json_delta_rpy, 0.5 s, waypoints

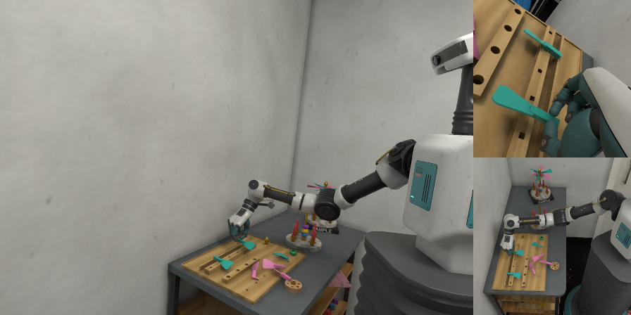R 513 -437 56, 0 0 -100, 64 77 0, 0, tips 17 35 106, 19 56 108, 6 44 64, -10 42 58, -22 42 52. Base. Camera 471 679 545, 7 -99 -12, -99 -9 9

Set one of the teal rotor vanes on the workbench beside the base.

{"arm": {"position": {"x": -16.2, "y": 17.0, "z": 10.3}, "rotation": {"roll": 0.1, "pitch": 0.1, "yaw": -1.0}, "thumb": {"thumb_x": 1.0, "thumb_y": 5.0, "thumb_z": -2.0}, "index": {"index_x": 1.0, "index_y": -6.0, "index_z": -4.0}, "middle": {"middle_x": 0.0, "middle_y": 0.0, "middle_z": -1.0}, "ring": {"ring_x": 0.0, "ring_y": 1.1, "ring_z": -1.0}, "little": {"little_x": 0.3, "little_y": 0.0, "little_z": -0.1}}}
